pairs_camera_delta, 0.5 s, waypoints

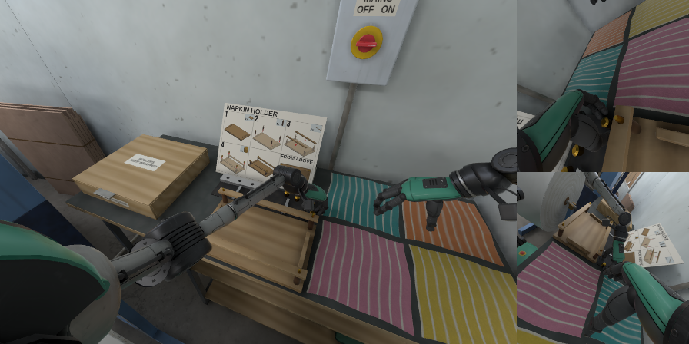R 366 117 523, 2 76 65, -89 -29 36, 96, tips 15 -12 123, 21 106 124, 4 106 125, -13 107 122, -28 104 102. L 190 143 723, 3 76 65, -95 22 -22, 31, tips 15 -24 124, 23 -70 125, 6 -69 125, -10 -40 66, -21 -39 60. Base. Head 22 38. Camera 602, -2 -76 -65

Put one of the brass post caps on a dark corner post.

R: position x=+0 y=+0 z=+0 thumb thumb_x=+0 thumb_y=+0 thumb_z=+0 index index_x=+0 index_y=+0 index_z=+0 middle middle_x=+0 middle_y=+0 middle_z=+0 ring ring_x=+0 ring_y=+0 ring_z=+0 | L: position x=+0 y=+1 z=+2 rotation rx=+0.1 ry=+0.0 rz=+0.0 grip=-9 thumb thumb_x=+0 thumb_y=-8 thumb_z=+0 index index_x=+0 index_y=+6 index_z=+0 middle middle_x=+0 middle_y=+5 middle_z=+0 ring ring_x=+0 ring_y=+0 ring_z=+0 little little_x=+0 little_y=+0 little_z=+0 | base forward=+0 left=+0 turn_left=+0.0 | head pan=+0.2 tilt=-0.2
